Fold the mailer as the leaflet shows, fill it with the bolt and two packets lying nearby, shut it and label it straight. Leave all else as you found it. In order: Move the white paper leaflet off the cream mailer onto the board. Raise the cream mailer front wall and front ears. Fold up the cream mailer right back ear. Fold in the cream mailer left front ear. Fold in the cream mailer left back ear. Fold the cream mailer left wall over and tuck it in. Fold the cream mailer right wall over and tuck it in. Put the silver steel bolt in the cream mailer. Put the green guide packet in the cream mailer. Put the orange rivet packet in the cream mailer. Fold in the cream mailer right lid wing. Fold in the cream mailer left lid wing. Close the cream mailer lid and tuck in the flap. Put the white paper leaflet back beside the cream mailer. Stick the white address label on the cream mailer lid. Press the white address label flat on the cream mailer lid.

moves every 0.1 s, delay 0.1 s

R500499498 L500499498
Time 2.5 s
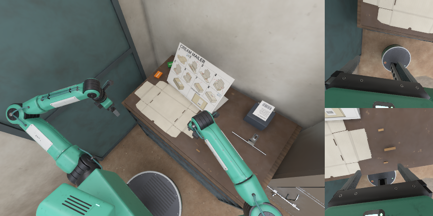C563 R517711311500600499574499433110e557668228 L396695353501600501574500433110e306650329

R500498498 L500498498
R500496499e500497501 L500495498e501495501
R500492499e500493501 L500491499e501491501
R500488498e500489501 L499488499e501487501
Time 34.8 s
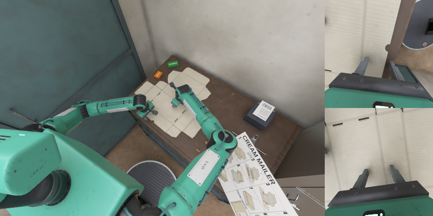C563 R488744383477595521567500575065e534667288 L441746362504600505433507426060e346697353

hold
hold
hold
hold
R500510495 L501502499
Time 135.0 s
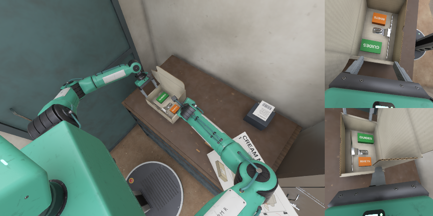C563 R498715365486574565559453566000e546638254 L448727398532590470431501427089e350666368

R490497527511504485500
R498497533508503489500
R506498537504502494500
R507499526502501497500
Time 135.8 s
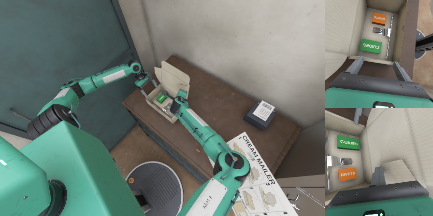C563 R495713383505564576549432554000e534647263 L447727398533590471432501427089e350666368

R477495469496501502500e510498491
R472494462495501503500e511500489
R474496461494501504500e510500490
R484501462489500508500e513494490
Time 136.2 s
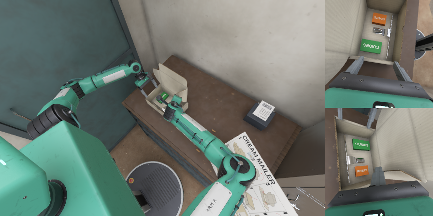C563 R485712370504569572552437557000e537647260 L447727398533590471432501427089e350666368

R496507463484500512510e516487490
R504510466482501514507
R509512471481501514522
R516513481480500514500
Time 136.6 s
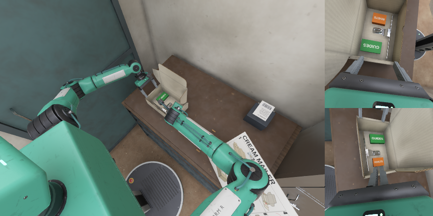C563 R483715355491583555562461568004e543643255 L447727398533590471432501427089e350666368

R521515493480500514540
R519517508483500513540
R513518517486500511540
R505517512492500507527
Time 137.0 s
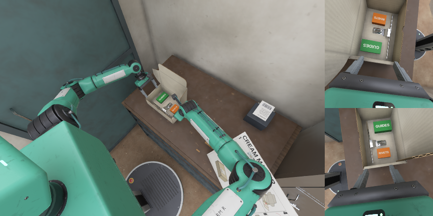C563 R492722354472590533567494574073e544641255 L448727398533590471432501427089e350666368

R500516502 L495514497500500502481
R500516497 L488501506499500500500
R500514497 L481487517497500498460
R500512497 L482476530494500494470
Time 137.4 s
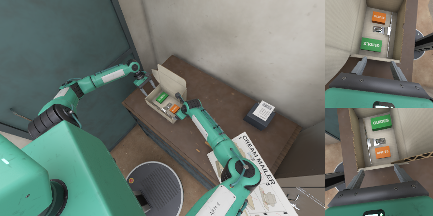C563 R492727357468590529567500574090e540647257 L444727401533589469432500427060e349665368

L485475538493500491460
L488480542492500490500
L490483540492500491500
L494489524495500494500
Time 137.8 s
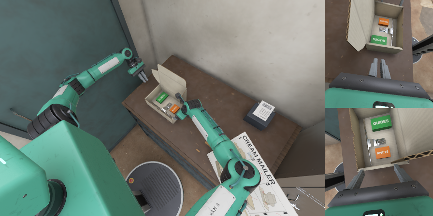C563 R492727357467590530567500574090e540648257 L438717418545579459432500427010e351663371

hold
R500511496498500498500
hold
R500512497
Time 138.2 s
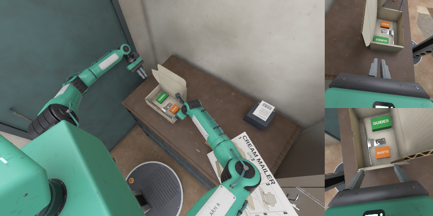C563 R492727357468590530567500574090e540648257 L437715422547576456432500427010e354663373

hold
L501500500
L501501501
hold
L501499500
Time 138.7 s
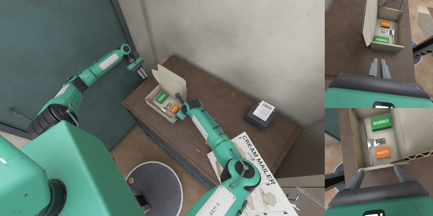C563 R492727357468590530567500574090e540648257 L437716422547577456432500427010e355663373

hold
hold
L516500516499500500497
L533500530498499499490
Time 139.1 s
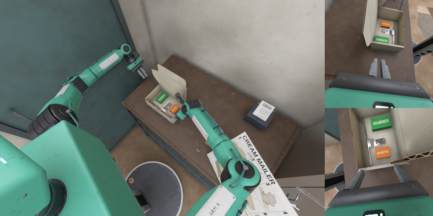C563 R492727357468590530567500574090e540648257 L438716423547577456432500427010e355663373

L542500523499499498500
L539501506500499498500
L521501486502499498500
L503501472505499498500
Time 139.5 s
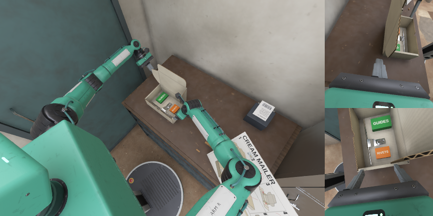C563 R492727357467590530567500574090e540648257 L455716429550574455433501426000e374666378

L491500470511499496500
L489498473515499494500
L493498473516499493500
L499498471516499492500
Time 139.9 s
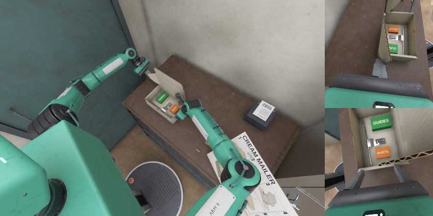C563 R492727357468590530567500574090e540648257 L451716419555577468434516426000e356668370

L506498470516499492500
L511497472516499493500
L516498477516498493500
L520498482516497492500
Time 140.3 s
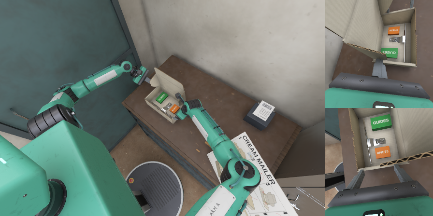C563 R492727357468590530567500575090e540648257 L453715406565575491440544434000e341668361

L525498488516497492500
L529498494515497492500
L533499503511498494500
L534500512506499497500
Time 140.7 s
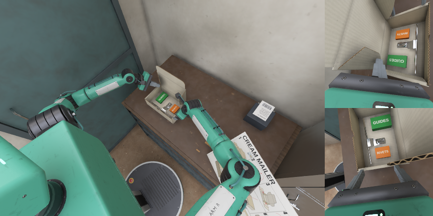C563 R492727357468590530567500575090e540648257 L464714401574567511449565444000e340674353

L523500510
L509500503
hold
hold
